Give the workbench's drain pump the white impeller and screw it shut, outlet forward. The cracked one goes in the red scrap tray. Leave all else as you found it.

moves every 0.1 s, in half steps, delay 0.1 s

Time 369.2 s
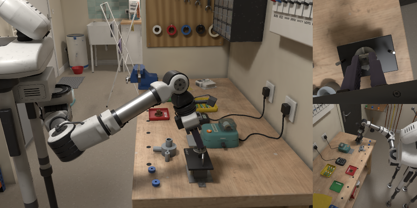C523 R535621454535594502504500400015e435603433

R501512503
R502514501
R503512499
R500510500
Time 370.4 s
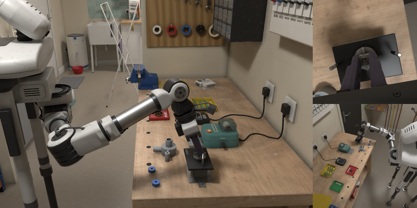C523 R535627455535594501504500400015e434607432

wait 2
R500514500
R500518500
R500522500501500503500
R500522500
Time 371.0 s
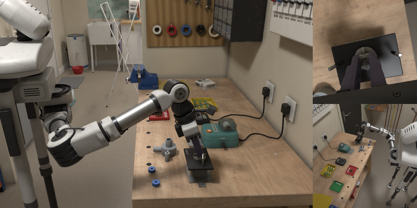C523 R535628455535594501504500400015e434607432

hold
R500520500
R500510500501500503500
R500502500500500500517
R500500500
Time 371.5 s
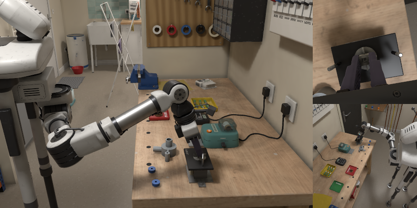C523 R535628455535594502504500400015e434608432

hold
hold
hold
hold
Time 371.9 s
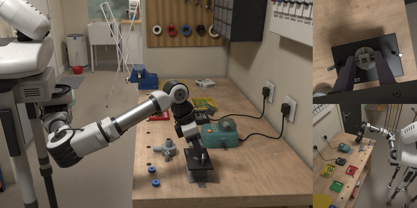C523 R535628455535594501504500400032e434608432

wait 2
R491476499
R480450502500500500514
R466434510500502500500
R453436523502504501500
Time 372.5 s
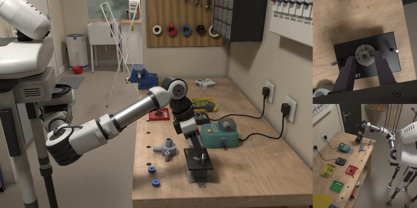C523 R533623455535593501504500400032e433605432

R442458549501508503500e483480497
R434484570500512504500
R434510586500514504500e473476495
R435528592501514505500e471462499
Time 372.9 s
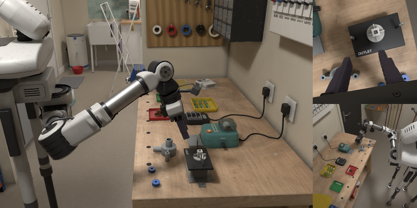C523 R522614464534594500499500400046e429600431

R439542589501514505500e486478501
R449548581501514505500e499492502
R467546559501510503500e508502502
R483538536501506503500e508502502
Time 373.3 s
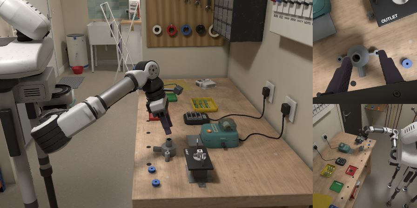C523 R510621482531595496488500401046e425595431

R492522516e506504501
hold
hold
hold
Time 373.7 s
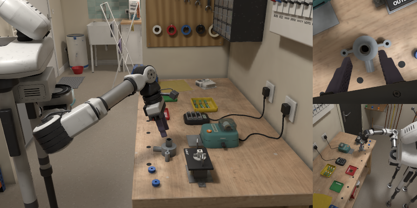C523 R507626487530595495485500401046e426596431

hold
R507522500
R513542498
R514548499
R514542499
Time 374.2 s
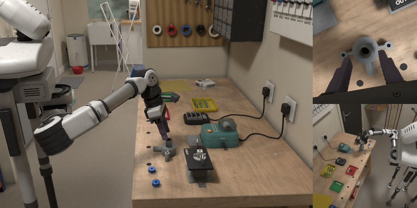C523 R508631487530595496485500401046e427598431

R512534500
R507526500
hold
hold
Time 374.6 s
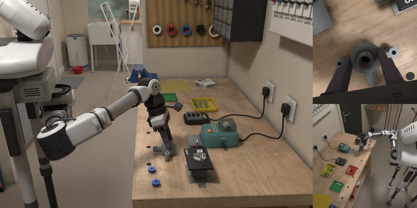C523 R511638487530595496486500401046e428601430

R500500500
R501500498500500500460
R501500498500500500460
R500500500500500500460
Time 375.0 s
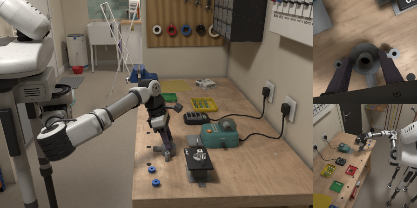C523 R511639487530595496486500401046e428602430

hold
hold
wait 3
R500500500500500500460
R500500500500500500472
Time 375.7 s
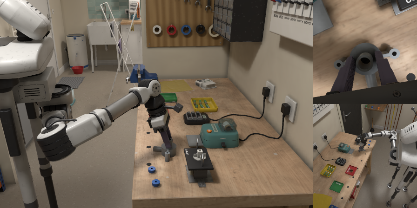C523 R511639487530595496486500401028e428602430

hold
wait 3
R500474500
R500448500
R502418497500498500500
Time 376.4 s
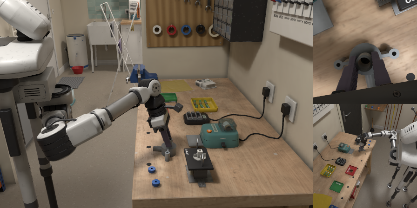C523 R511637487530595496486500401024e428601430

R509402489500494500500
R520396475500490500500
R531404460500488500500
R547424442500488500500
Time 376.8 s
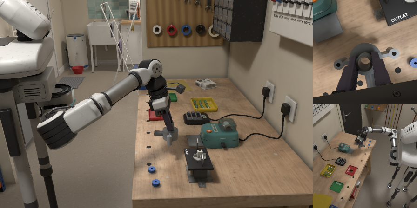C523 R513618484530595497490500401024e429592433

R559446426500488500500
R567468416498490499500
R569486413499490497500
R563500419499490497500
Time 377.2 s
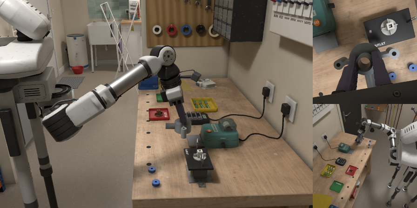C523 R524605470530595500498500400024e433589436

R553512431498492499500
R536520456498496499500
R518524478
R507516492
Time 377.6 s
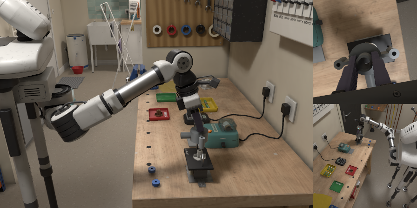C523 R535607456530595502504500400024e438591438

R501506498
hold
hold
R498504499
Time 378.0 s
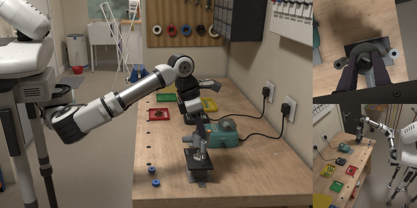C523 R536609455531595501504500400024e438592437

R498510496
R498512496
R498512499
R499510502
